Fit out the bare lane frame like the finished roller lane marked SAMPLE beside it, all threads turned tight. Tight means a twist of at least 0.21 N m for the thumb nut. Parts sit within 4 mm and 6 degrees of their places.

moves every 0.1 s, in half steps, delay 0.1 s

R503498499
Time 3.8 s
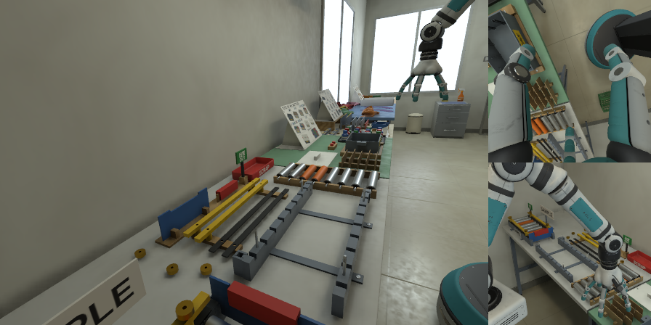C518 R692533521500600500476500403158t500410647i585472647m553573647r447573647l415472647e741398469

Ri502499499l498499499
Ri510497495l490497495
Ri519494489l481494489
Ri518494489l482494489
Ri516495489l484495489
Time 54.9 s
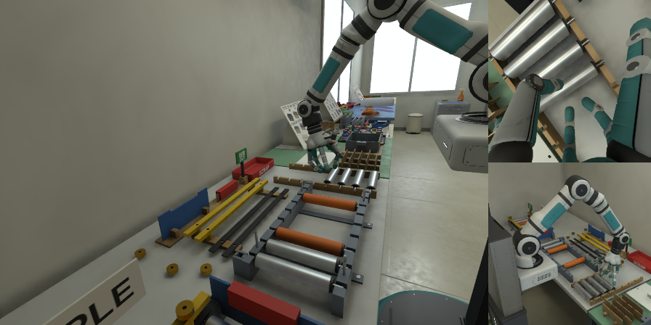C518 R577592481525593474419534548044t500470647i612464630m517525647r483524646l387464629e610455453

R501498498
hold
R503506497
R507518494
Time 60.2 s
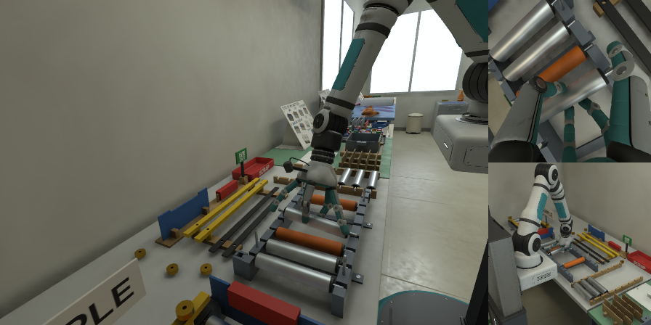C518 R534591388470590469546542578031t500476646i589471645m514518646r486519645l403468642e602445408

R500516504496496494500t500518491m498487495r502487495
R501520503t500518490m497486494r502486494
R501520503m498487494r502487494
R502518501t500517491m498488495r501487495
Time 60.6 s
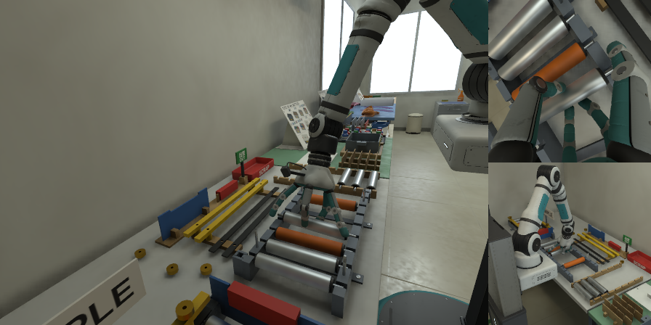C518 R534594389474591467546542578030t500476646i589471645m514518646r486518645l403468642e599448409

R504512502m499488495r501488495
R504504502
Rt500516492
Rr501489496
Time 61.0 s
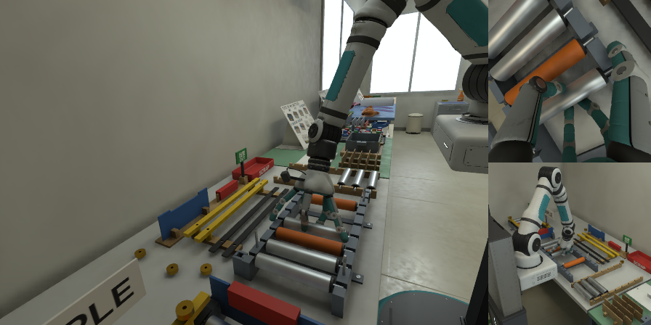C518 R534597389474590466546542578030t500476646i589471645m513518646r486518645l403468642e597450409

hold
Rt500508496m500494498r500495498l498500499
Rt500501500m500501500r501500500l499500500
R503500499t500499500r500501500
Rm501501500r499501500l501500501
Rt500500499l499500499
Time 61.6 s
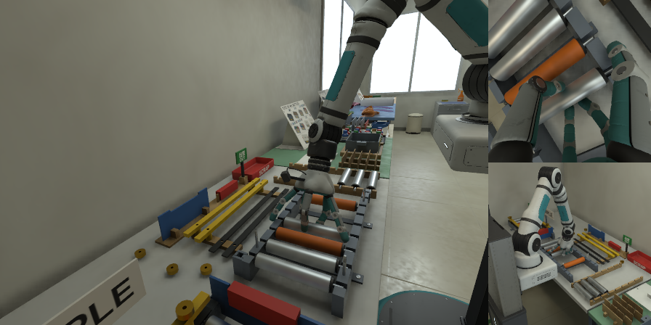C518 R534597389474590466547542578032t500474647i589471645m513519646r486519645l402468641e597450409

Rt500499499i502500499m502501500r498501500
R502498501t500497500m503503500r497503500l499500500
Rt500497500m503503500r497503500
Rr499501500
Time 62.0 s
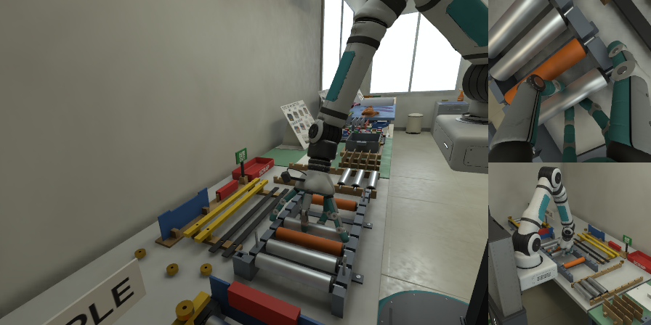C518 R534597389474590466546542578036t500472646i591471644m515520646r485520645l403467642e597450409

hold
R505484504t500501500l498500499
R511460511l497500498
R517436520502496501500t500500501i507497496m500501500r500501500l496499497
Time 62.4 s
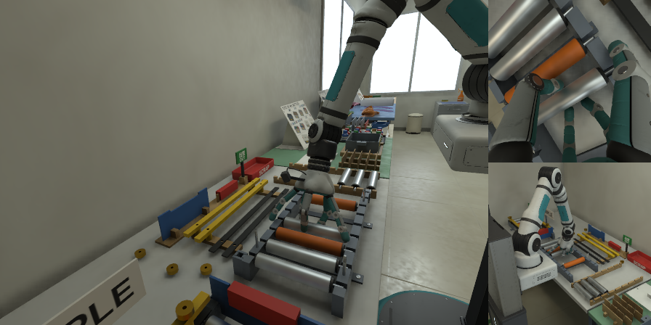C518 R534597389474591466546542578041t500471646i591471644m517523646r483522645l401467640e597449409

R523422529504488500500t500499500i514495492r499502501l494498495
R531436550509476499500i515495490m501501500l492497493
R546468576512462498500t500499500i513496490r499502501l492498494
R557494591512452498500i509497493m501501501
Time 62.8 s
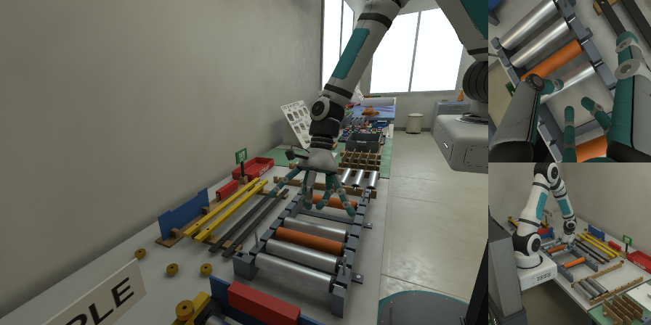C518 R539583395476592467539540583042t500470646i603467637m517523646r483523646l398466638e609440412

R559502597512450498500
R559502597511448500500i503499498l496499496
R559500597509448499500l496499496
R559500597508448497500
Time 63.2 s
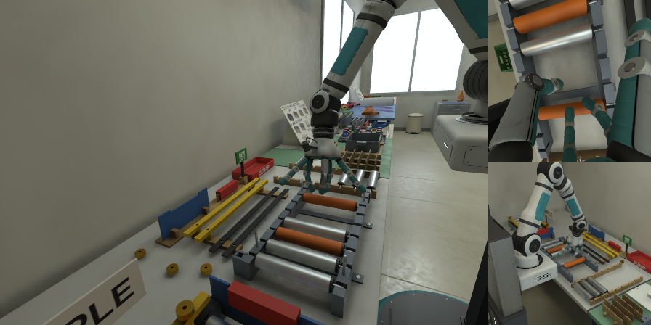C518 R551582415488594469507532594044t500470647i612464630m518524647r482524646l392465634e613438420

R559502597508448497500i501500499l498499498
R560502595505448498500
R560502595503448497500
R559502597502448496500i502499498
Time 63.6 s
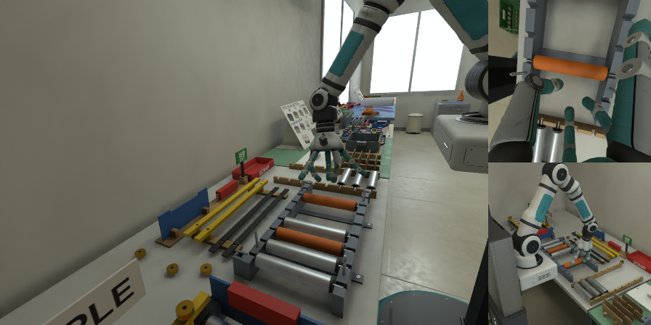C518 R563583435500596471471528592044t500470647i612464631m518524647r482524646l393465635e615439429

R559502597500448496500
R559502597497448497500l497499497
R559502597497448497500i500500499
R557510591495450496500
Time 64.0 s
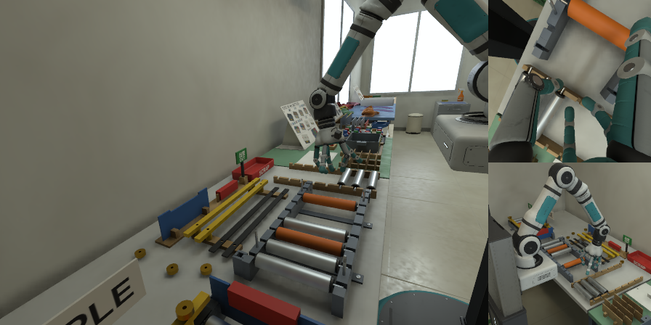C518 R576583456513595472440530574044t500470647i613463629m518524647r482524646l394465635e617441438

R551522584495454496500i500500499
R539534562495466496500i502499498
R521540533499482497500i502499498
R509534510501492498500
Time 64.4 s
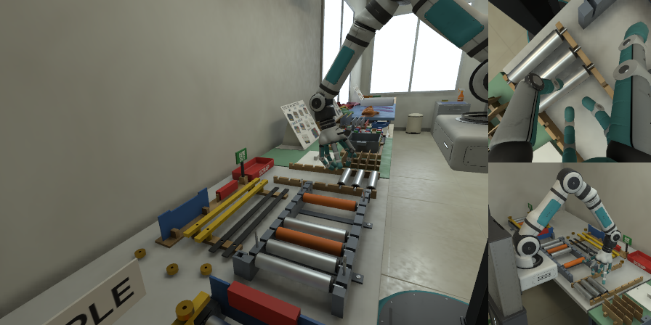C518 R586587473523594474421534551044t500470647i609465632m518524647r482524646l394466636e616446448

R504518502i504499496
Ri504499496
hold
Ri503499497
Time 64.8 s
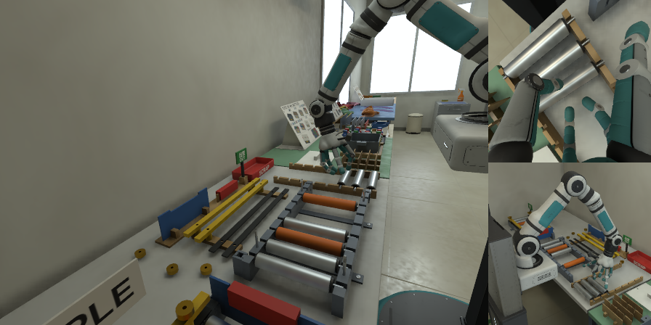C518 R587592474525594475419534548044t500470647i610464632m518524647r482524646l394466636e614449450

R503510497
R510530491
R514542487
R514542487499502502500
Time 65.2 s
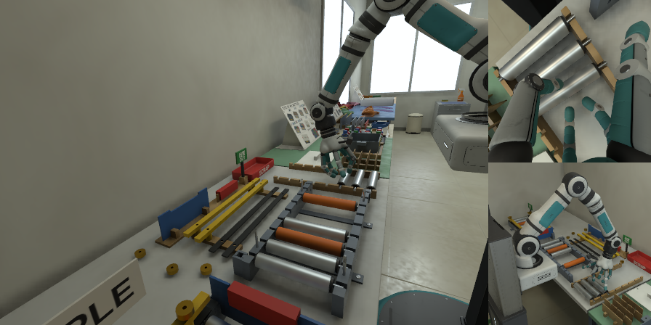C518 R589596473525594475420535548044t500470647i610464632m518524647r482524646l394466636e613451451

R510530491
R506514496
Rl495498496
R503500499l494498495
